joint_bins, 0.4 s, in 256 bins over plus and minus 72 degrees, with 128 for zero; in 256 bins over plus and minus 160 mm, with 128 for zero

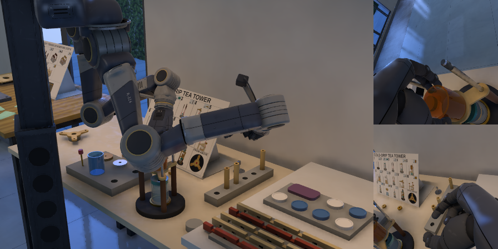R joints 78 51 -59 75 104 -105 -21, 384 -322 323, -44 63 -64, 82 57 0, 13, tips 15 27 124, 16 67 125, 6 43 74, -10 40 66, -21 39 59. L joints -66 12 26 102 32 -103 -76, 235 -96 195, 5 -4 -100, 58 81 0, 47, tips 15 -13 124, 24 -74 126, 6 -75 125, -10 -43 56, -22 -42 51. Torso joints 662. Base. Camera -110 -1365 772, 31 89 -35, 94 -34 -2

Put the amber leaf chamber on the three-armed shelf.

128 128 128 128 128 128 128 35 128 128 128 128 128 128 128 128 128 128 128 128 128 128 128 128 127 128 128 128 129 128 129 127 141 130 129 120 129 128 121 130 128 128 128 128 128 128 128 128 128 128
